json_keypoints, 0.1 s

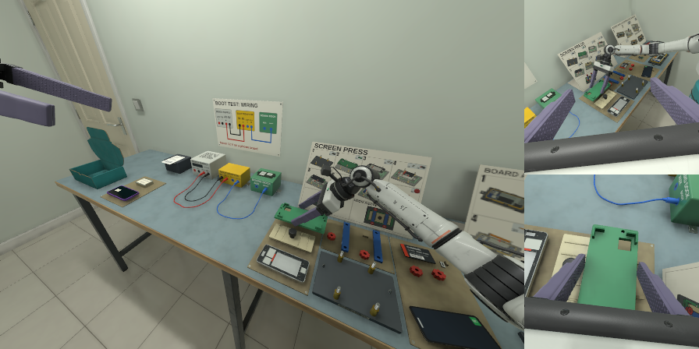R 639 -217 66, 36 54 -76, 84 -55 0, 87. L 463 217 472, 12 -92 -38, -99 -14 3, 128. Base. Camera 160 -12 506, 87 -12 -48, -13 -99 0
{"right": {"points": [596.4, -281.7, 157.5, 594.3, -187.3, 66.0, 684.1, -246.2, 66.2]}, "left": {"points": [449.1, 326.7, 517.7, 389.7, 206.5, 474.1, 536.2, 227.0, 469.1]}, "base": [0.0, 0.0, 0.000]}

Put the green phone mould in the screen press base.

{"right": {"points": [596.4, -281.7, 157.9, 596.9, -188.9, 66.4, 681.8, -244.6, 66.7]}, "left": {"points": [449.0, 326.8, 517.8, 389.6, 206.6, 474.1, 536.1, 227.2, 469.2]}, "base": [-1.0, 0.0, -0.010]}
